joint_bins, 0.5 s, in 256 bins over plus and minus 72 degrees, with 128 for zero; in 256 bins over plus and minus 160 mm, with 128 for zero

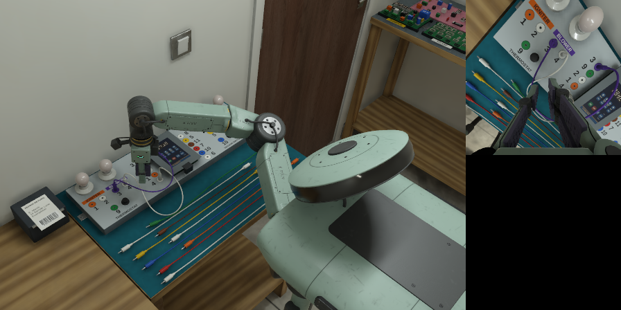R joints 40 110 -74 93 -70 101 11, 726 99 990, 5 4 -100, 73 -68 1, 18. Torso joints 584. Base. Camera -166 676 2112, 48 -52 -70, -70 -71 5

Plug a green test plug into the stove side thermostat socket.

122 123 129 149 129 127 108 38 128 128 128 128
